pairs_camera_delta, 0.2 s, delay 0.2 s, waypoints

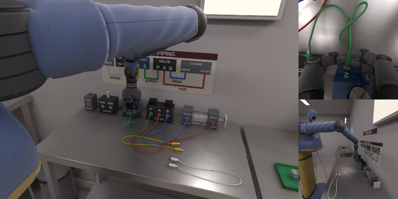R -101 88 1190, -1 90 43, -99 -8 14, 4, tips 0 -13 158, 15 13 160, -15 14 160. Base. Camera 636, 1 -90 -43

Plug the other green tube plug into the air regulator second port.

position x=+2 y=-5 z=+8 rotation rx=+0.8 ry=+0.6 rz=-0.4 grip=-4 thumb thumb_x=+0 thumb_y=+12 thumb_z=-7 index index_x=+0 index_y=-10 index_z=-5 middle middle_x=+0 middle_y=-11 middle_z=-6 | base forward=+0 left=+0 turn_left=+0.0
